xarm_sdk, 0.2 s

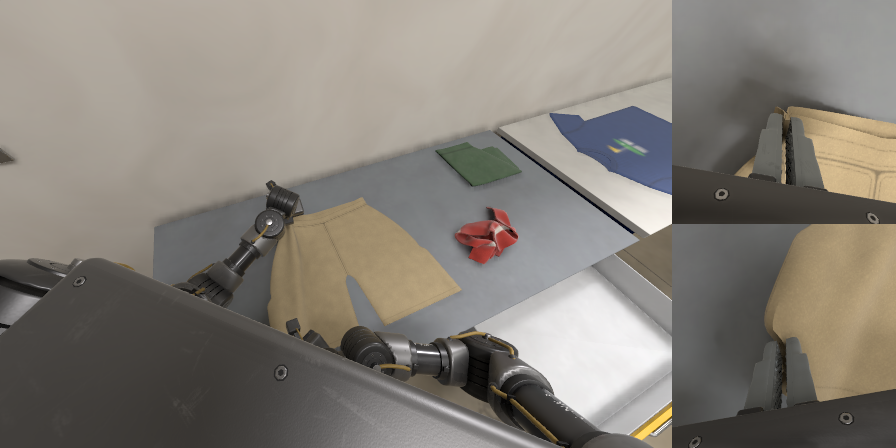R 169 171 894, 16 59 -79, 92 -37 -9, 6. L 550 373 864, 34 29 -90, 64 -77 0, 6. Base. Head 20 54. Camera 119 26 1552, 55 20 -81, 34 -94 0
right.set_servo_cartesian([168.7, 171.2, 893.6, -173.2, -37.2, 64.1])
right.set_gripper_position(49)
left.set_servo_cartesian([550.1, 372.6, 863.9, 179.9, -26.4, 40.1])
left.set_gripper_position(44)
base.move(0.0, 0.0, 0.0)
head.move(20.1, 54.3)

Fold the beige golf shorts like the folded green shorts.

right.set_servo_cartesian([185.0, 153.5, 920.3, -170.9, -38.2, 62.7])
right.set_gripper_position(59)
left.set_servo_cartesian([558.9, 363.2, 880.7, 179.7, -26.8, 39.2])
left.set_gripper_position(35)
base.move(0.2, 0.0, 0.0)
head.move(19.9, 54.3)
